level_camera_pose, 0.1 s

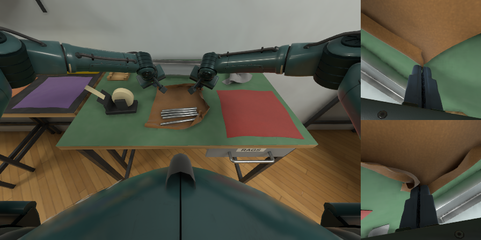R 99 379 545, 0 80 60, -89 -27 36, 2. L -122 377 550, 0 79 61, -89 29 -37, 2. Base. Head 0 50. Camera 1227, 0 77 64, 100 0 0
R525595386500580560411473536002 L469594387500579561411529463002 B500500500 E500500

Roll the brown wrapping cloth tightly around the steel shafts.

R525595387501579561411473536000 L469595388500579562412529463005 E501500
